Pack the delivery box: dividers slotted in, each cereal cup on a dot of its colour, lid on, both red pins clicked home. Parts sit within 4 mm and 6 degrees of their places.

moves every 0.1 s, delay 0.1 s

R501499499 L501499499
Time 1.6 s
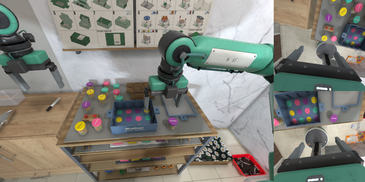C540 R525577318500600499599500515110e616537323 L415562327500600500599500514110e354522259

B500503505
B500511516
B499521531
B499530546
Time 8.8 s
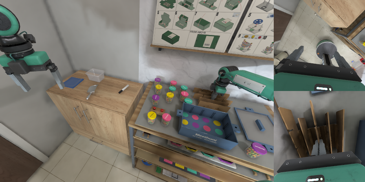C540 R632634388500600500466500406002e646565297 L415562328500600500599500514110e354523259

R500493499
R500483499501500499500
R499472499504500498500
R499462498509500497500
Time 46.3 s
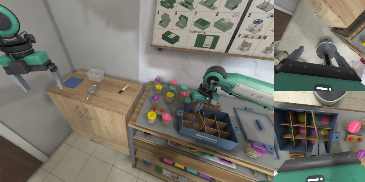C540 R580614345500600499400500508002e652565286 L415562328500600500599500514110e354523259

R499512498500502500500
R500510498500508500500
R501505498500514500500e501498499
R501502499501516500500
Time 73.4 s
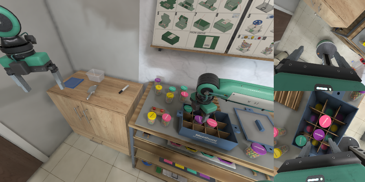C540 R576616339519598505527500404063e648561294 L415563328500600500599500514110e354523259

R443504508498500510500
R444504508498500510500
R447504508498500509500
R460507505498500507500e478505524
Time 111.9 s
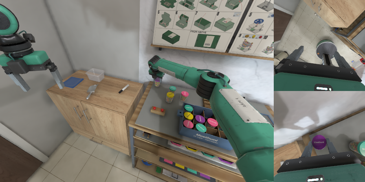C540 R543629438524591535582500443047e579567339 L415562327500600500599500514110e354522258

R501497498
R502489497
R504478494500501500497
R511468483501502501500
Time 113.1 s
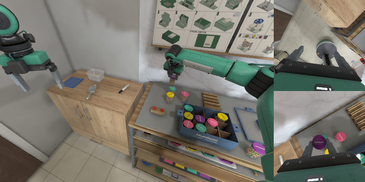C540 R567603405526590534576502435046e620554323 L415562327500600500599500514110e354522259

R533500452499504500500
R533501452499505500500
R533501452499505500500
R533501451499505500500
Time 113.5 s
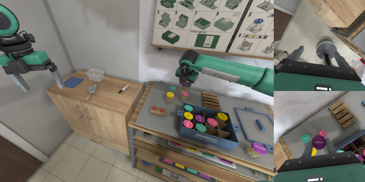C540 R581603384529590532572502430046e637555308 L415562327500600500599500514110e354522259

R533500451499505500500e529499462
R532500452499505500500
R532500452499505500500
R532500452499505500500
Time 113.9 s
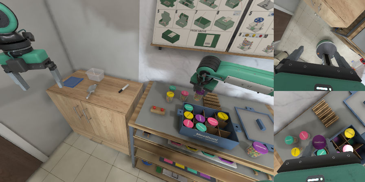C540 R595602364531591529566501425046e650555290 L415561328500600500599500514110e354522259

R531502454499504500500
R524505465499503499500
R515508478499502499500
R506506490
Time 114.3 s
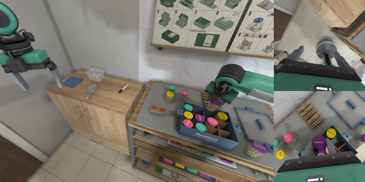C540 R606604350533590527563500422046e657558274 L415561328500600500599500514110e354522259

hold
hold
hold
hold
hold
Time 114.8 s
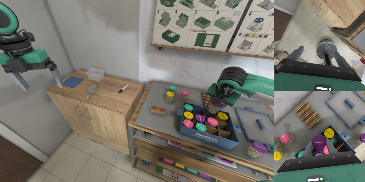C540 R606605349533591526563500422046e658558273 L415561328500600500599500514110e354522259

hold
R499499499
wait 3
R499507498
R499517498
R499526498
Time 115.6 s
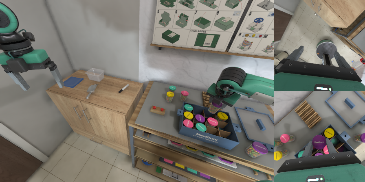C540 R606608349533591526563500422046e658559273 L415561328500600500599500514110e354522259

R499530499
R500528499
R500522499
R500516499
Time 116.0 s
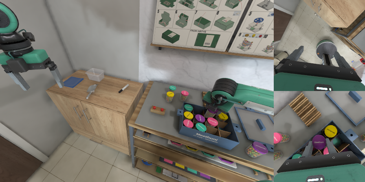C540 R606620349533591526563500422046e657561274 L415561328500600500599500514110e354522259

R499511499
R500506499
R500504499
hold
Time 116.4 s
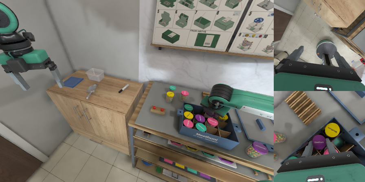C540 R606625349533591526563500422046e657561274 L415561328500600500599500514110e354522259

R499499499500500500506
hold
hold
R500499499
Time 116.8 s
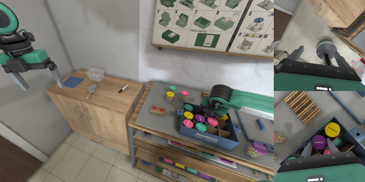C540 R606625349533591526563500422052e657561274 L415561328500600500599500514110e354522259

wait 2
R500490499
R499479500
R497471503500501501500
R495469509499501503510
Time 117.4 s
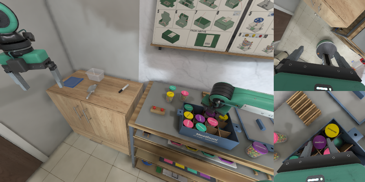C540 R605619349533591526563500422052e657560274 L415561328500600500599500514110e354522259

R489481523496501506500
R482495537494501508500e484494537
R479502544493501509500e480494543
R478503546493502510500
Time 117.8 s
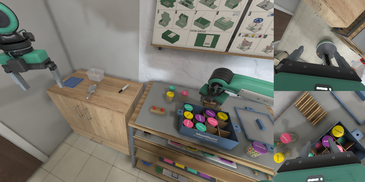C540 R600614361524595519561501421062e651558288 L415561328500600500599500514110e354522259

R477503545493502510500
R477503544493502510500
R478504544493502510500
R480504542494501510500
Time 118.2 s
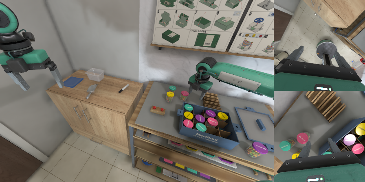C540 R590615381509599507559500419062e639559306 L415561328500600500599500514110e354522259

R485506531496501507500
R491507518498501504500
R496505507499500502500
hold
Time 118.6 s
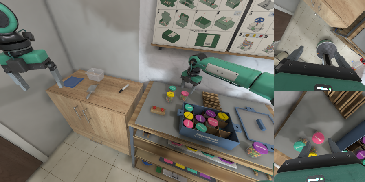C540 R584619393500600500557500418062e632561313 L415561327500600500599500514110e354522258

hold
hold
hold
R501506499e499498502
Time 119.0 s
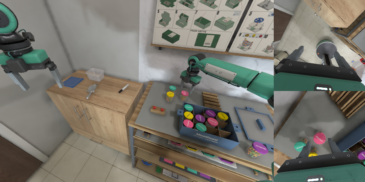C540 R584619393500600500558500418062e632561313 L415561327500600500599500514110e354522259

R502514498e498502502
R501516498
R500514498
R500507499
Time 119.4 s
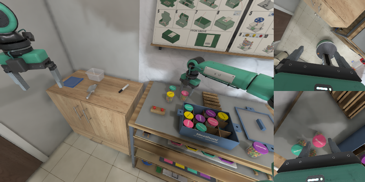C540 R584625393500600500558500418062e632562313 L415561327500600500599500514110e354522259

R500502499
hold
R500499499500500500482
hold
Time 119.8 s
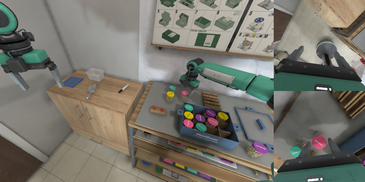C540 R584626393500600500558500418051e632562313 L415561327500600500599500514110e354522259

hold
hold
R500498498
R500490497
R501480495500500500497
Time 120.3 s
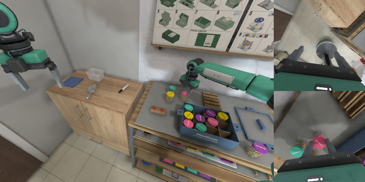C540 R584625393500600500558500418046e632562313 L415561327500600500599500514110e354522259

R502470484
R504464472500500500497
R506463465
R506465462
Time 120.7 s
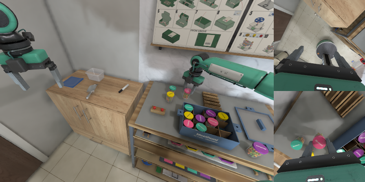C540 R585614387500600500558500418046e637558308 L415561327500600500599500514110e354522258

R507472458
R508481454
R508491451
R508499451
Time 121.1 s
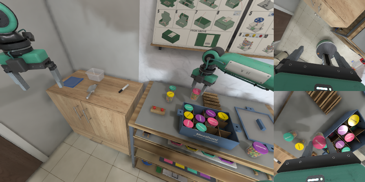C540 R589602367500600501558501418046e649556292 L415561328500600500599500514110e354522259

R506505463
R504508478
R501506490
hold
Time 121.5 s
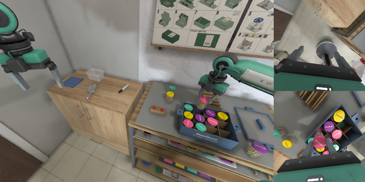C540 R592604354500600500558500418046e653558284 L415561328500600500599500514110e354522259

hold
hold
hold
R500508498e499498501
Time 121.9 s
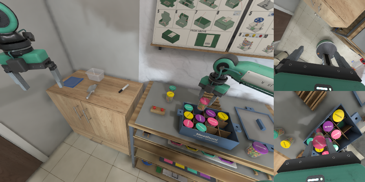C540 R592604353500600500558500418046e653558284 L415561328500600500599500514110e354522259

R500517498
R500525498
R500530499
R500528499
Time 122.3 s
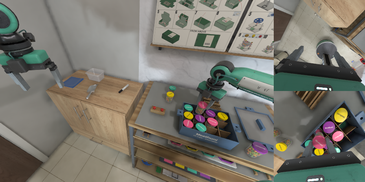C540 R592615353500600500558500418046e653560284 L415561328500600500599500514110e354522259

R500523499
R500516500
R500511500
R500507500
